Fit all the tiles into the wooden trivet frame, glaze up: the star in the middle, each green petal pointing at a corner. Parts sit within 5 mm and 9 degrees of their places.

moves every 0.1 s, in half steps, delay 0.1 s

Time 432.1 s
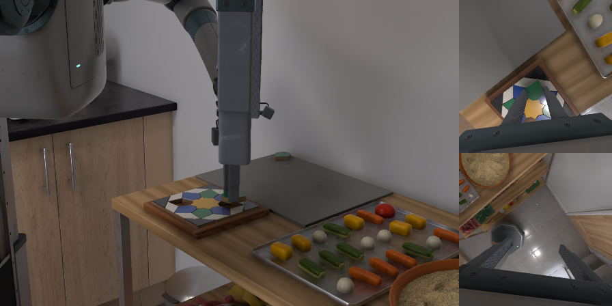C519 R502546386500600500491500400128e425464352 L500650604500600499523500403045e467534666

hold
hold
hold
L496502502502500499500
L496506502502498499500
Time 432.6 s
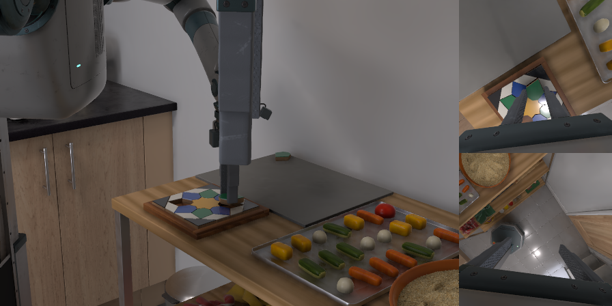C519 R502546386500600500491500400128e425464352 L499650604500600499529500404045e466534666

L496512502
L498514501
L498512501
L500510500
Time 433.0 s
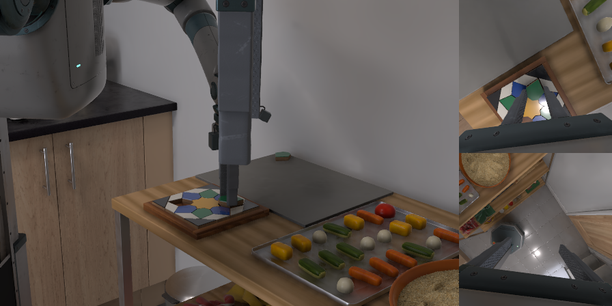C519 R502546386500600500491500400128e425464352 L499652604500600500530500405045e467535665

L498506501
L497504499
hold
hold
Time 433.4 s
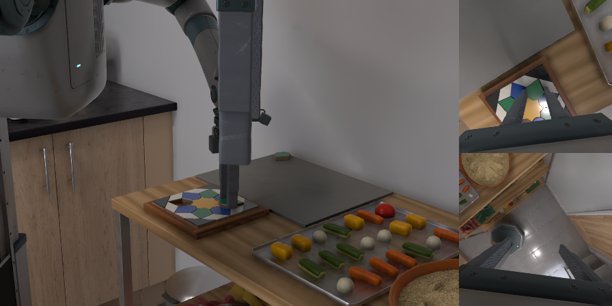C519 R502546386500600500491500400128e425464352 L499654604500600500530500405045e468536665

hold
L498500501500500500510
L498498501500500500505
hold
hold
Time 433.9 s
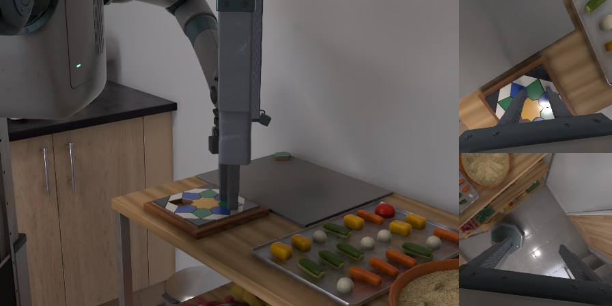C519 R502546386500600500491500400128e425464352 L499654604500600500530500405051e468536665

L498494501
L498484501
L506474517
L517464545
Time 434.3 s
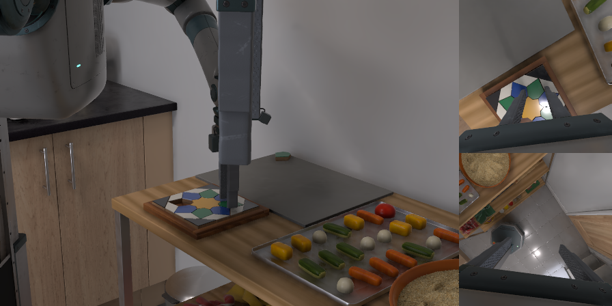C519 R502546386500600500491500400128e425464352 L499653604500600500530500405050e467536665

L534466586499496498500
L547478624500494500500
L560490651500494500503
L565496662500494500500
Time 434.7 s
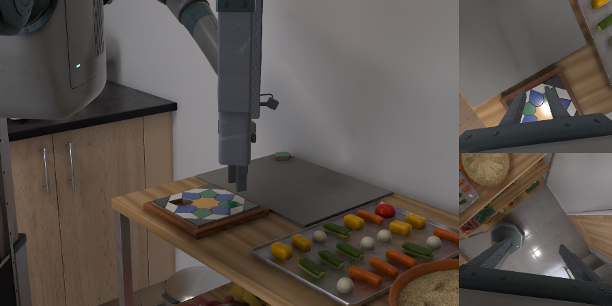C519 R502546386500600500491500400128e425464352 L506648620500600500532500405052e460529668

L566498663502494499500
L565498662502494499500
L565496662501494497500
L564496662501494497500
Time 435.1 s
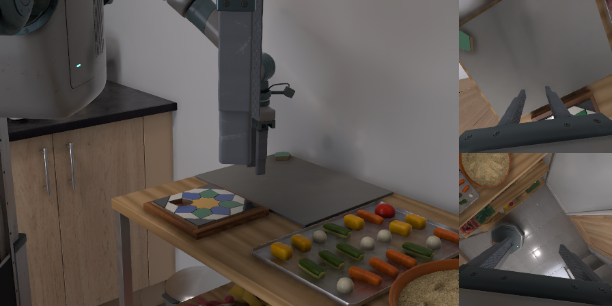C519 R502546386500600500491500400128e425464352 L518648649500600500536500407053e456526669

L564498662502494499500e540516490
L564504662502494499500e559526483
L562506654502494499500e573532477
L556510637504494498500
